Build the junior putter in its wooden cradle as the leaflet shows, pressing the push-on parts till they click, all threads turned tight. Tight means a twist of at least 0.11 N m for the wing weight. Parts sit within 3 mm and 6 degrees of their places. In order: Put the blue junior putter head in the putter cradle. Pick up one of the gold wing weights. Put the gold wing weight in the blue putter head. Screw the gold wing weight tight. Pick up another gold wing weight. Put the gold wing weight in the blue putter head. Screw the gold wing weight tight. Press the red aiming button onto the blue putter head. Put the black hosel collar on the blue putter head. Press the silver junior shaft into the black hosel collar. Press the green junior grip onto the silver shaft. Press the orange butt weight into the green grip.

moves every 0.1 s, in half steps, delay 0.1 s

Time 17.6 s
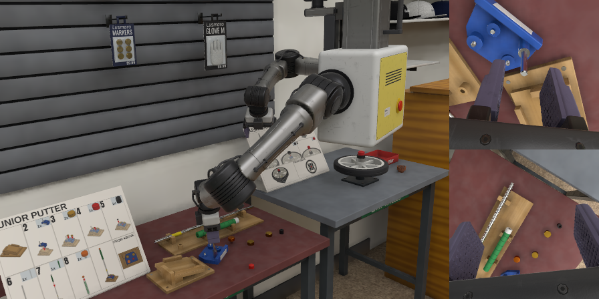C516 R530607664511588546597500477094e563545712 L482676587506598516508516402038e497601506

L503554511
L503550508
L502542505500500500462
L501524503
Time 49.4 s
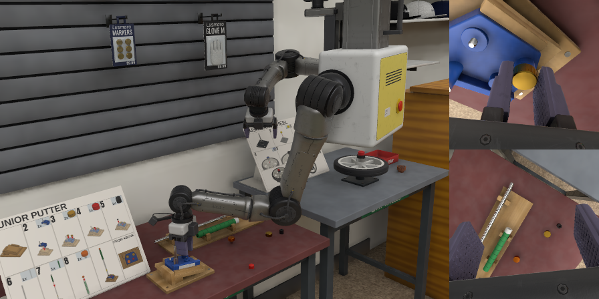C516 R530607664511588546597500477094e563545712 L458681578500600500551500586024e539644575

L496498503500618500500e489510420
L496498503502622501500
L498498504502624501500
L498498504500624500500
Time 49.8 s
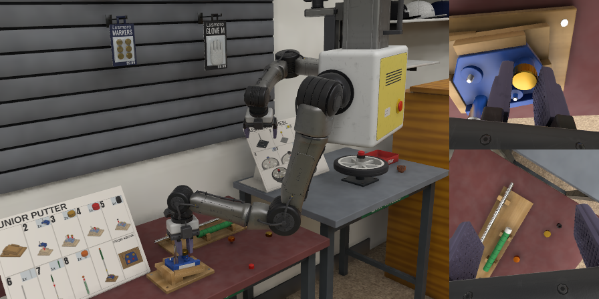C516 R530607664511588546597500477094e563545712 L458681578500600500596500527024e538645563

L498500504500624500500e471490416
L498500504501622498500
L499500502501622498500
L501498503502622501500
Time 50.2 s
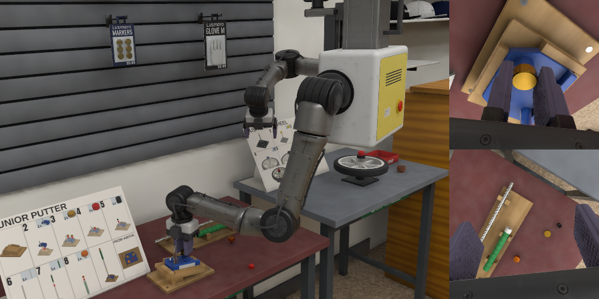C516 R530607664511588546597500477094e563545712 L458681578500600499581500441024e532643546

L501500503502622501500
L501500503500622500500
L499500502499620497500
L501500503501620498500
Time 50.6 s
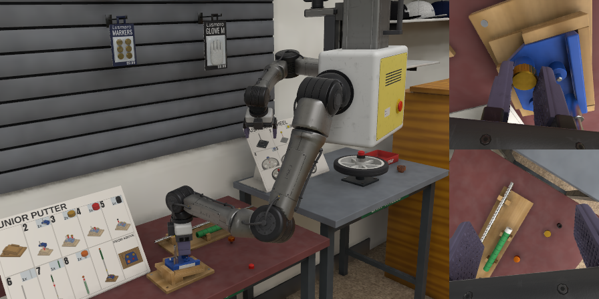C516 R530607664511588546597500477094e563545712 L458681579500600500493500400024e523636529

L500500500500622500500
L500500500499622502500
L500500500500622500500
L500500500500622500500
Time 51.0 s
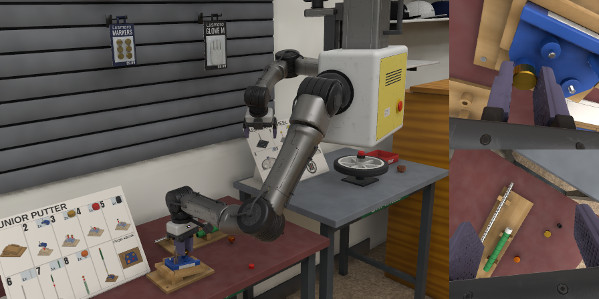C516 R530607664511588546597500477094e563545712 L458681579500600501418501443024e514627519

L500500500500622500500
L500500500499620502500
L500500500499622502500
L498500499500622500500
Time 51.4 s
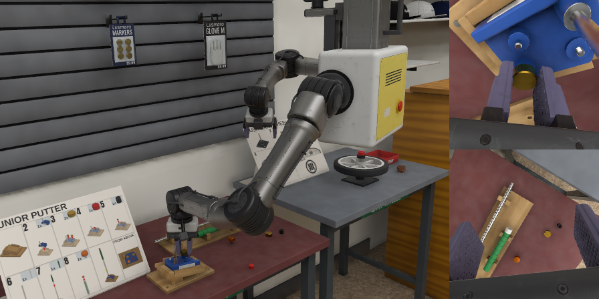C516 R530607664511588546597500477094e563545712 L458681579500600500404500528024e506618515

L498500499500622500500
L498500499500622500500
L497500501500622500500
L497500501500622500500
